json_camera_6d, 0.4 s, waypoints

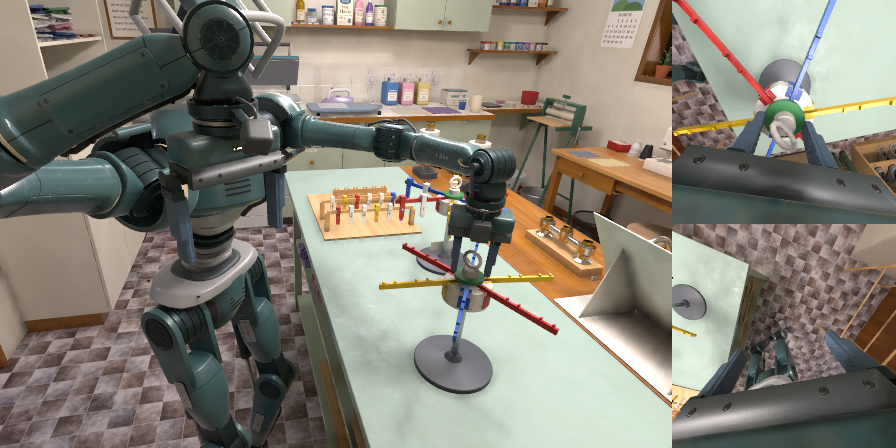R -119 10 479, -3 90 44, -69 30 -66, 110. L 265 85 803, -3 90 44, 96 15 -23, 52. Base. Camera 1511, 3 -90 -44
{"right": {"position": [-0.119, 0.010, 0.479], "rotation": [0.724, 0.323, -0.609, -0.689, 0.300, -0.660], "gripper": 0.110}, "left": {"position": [0.265, 0.085, 0.803], "rotation": [0.270, -0.414, 0.869, 0.962, 0.146, -0.230], "gripper": 0.052}, "base": [0.000, 0.000, 0.000]}

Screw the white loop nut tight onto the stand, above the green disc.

{"right": {"position": [-0.119, 0.010, 0.479], "rotation": [0.725, 0.322, -0.609, -0.689, 0.300, -0.660], "gripper": 0.110}, "left": {"position": [0.265, 0.086, 0.804], "rotation": [-0.127, -0.434, 0.892, 0.991, -0.027, 0.128], "gripper": 0.052}, "base": [0.000, 0.000, 0.000]}
